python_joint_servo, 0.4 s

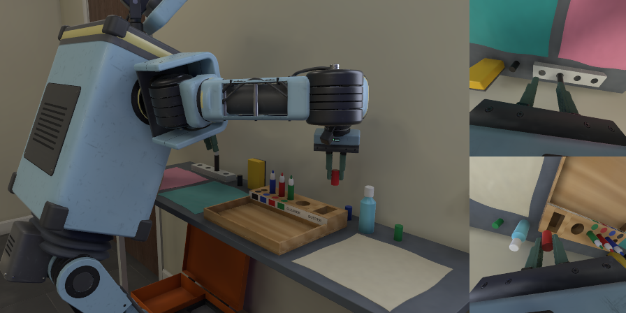R joints -55 107 75 113 -90 75 -173, 464 -368 160, 15 9 -98, -55 84 -1, 19. L joints 104 51 -86 116 -109 82 -119, 497 224 134, 26 -2 -97, 8 100 0, 36. Torso joints 437. Base. Camera -398 -989 452, 62 75 -23, 77 -64 0
right.servo_j([-0.956, 1.873, 1.302, 1.980, -1.567, 1.311, -3.015])
right.gripper.move(0.019)
left.servo_j([1.821, 0.895, -1.499, 2.023, -1.908, 1.437, -2.079])
left.gripper.move(0.036)
torso.move(0.437)
base.move(0.000, 0.000, 0.000)

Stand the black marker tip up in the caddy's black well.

right.gripper.move(0.010)
left.servo_j([1.773, 0.935, -1.509, 1.916, -1.946, 1.374, -2.135])
